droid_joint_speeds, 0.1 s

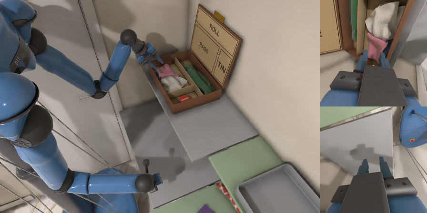R joints 20 -15 101 24 -78 69, 384 -232 122, 28 33 -90, -96 10 -26, 35. L joints -3 23 124 -2 -113 -88, 583 198 484, 56 0 -83, -83 0 -56, 35. Torso joints 839. Base. Camera 303 -669 1196, 20 63 -75, 93 -36 -5

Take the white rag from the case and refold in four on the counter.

[0.00, 0.00, 0.00, 0.00, 0.00, 0.00, 0.63, -0.20, 0.06, -0.07, -0.12, 0.00, 0.12, 0.60, 0.000, 0.000, 0.000, 0.00]
